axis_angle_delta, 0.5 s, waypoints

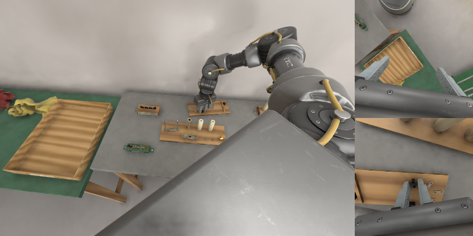R 458 -465 30, 0 0 -100, 22 98 0, 19. L 506 381 444, 0 0 -100, 0 100 0, 110. Head -35 55. Camera 109 -41 700, 47 -33 -82, -57 -82 0

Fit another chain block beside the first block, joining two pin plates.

right position: 0.0 0.0 0.0; rotation: 0.14 0.16 0.98 0.1; gripper: 0.0
left position: 0.0 0.0 0.0; rotation: -0.16 0.05 0.99 0.1
